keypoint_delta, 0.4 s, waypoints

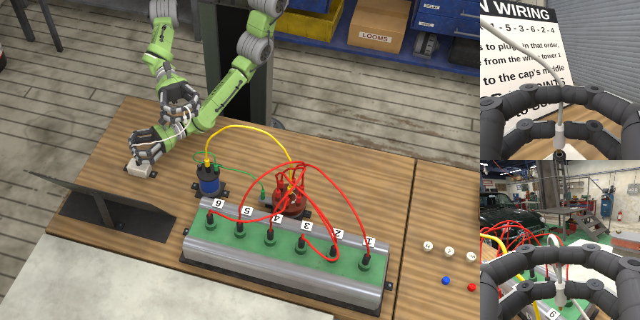R -173 1091 995, 39 0 -92, -92 0 -39, 0, tips 19 -6 129, 18 4 129, -18 10 128, -18 -11 129. L -369 1322 1053, -84 -2 -54, -54 0 84, 0, tips 19 6 130, 18 -4 130, -18 -10 128, -18 10 128. Base. Camera 2252, -2 79 61, 100 2 0

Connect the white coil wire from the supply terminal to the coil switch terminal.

R500500500t499525478i500465464m500466468r500535467 L500507501499500500499500500t499474475i500536460m500536468r500464467 B500500500
